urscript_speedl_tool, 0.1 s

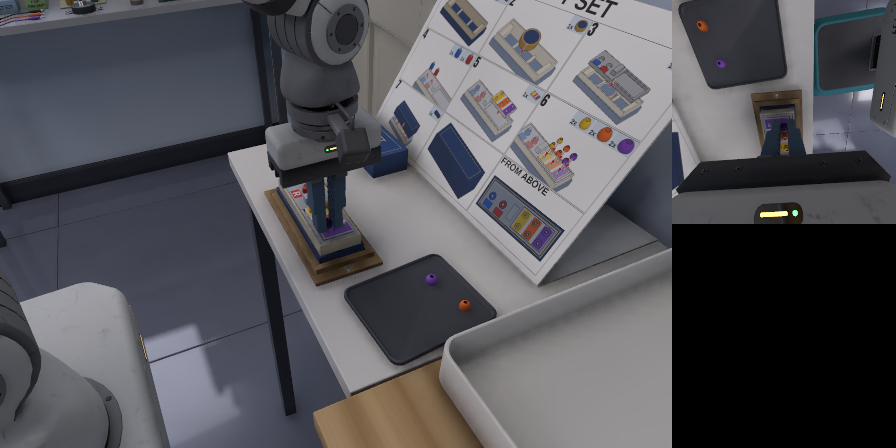R -18 354 442, 0 100 0, -91 0 -40, 9. Camera 417, -1 64 77, 100 2 0

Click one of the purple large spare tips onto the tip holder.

speedl(in_tool([0.003, -0.004, 0.031, 0.00, 0.00, 0.00]), a=5)
rq_move(246)
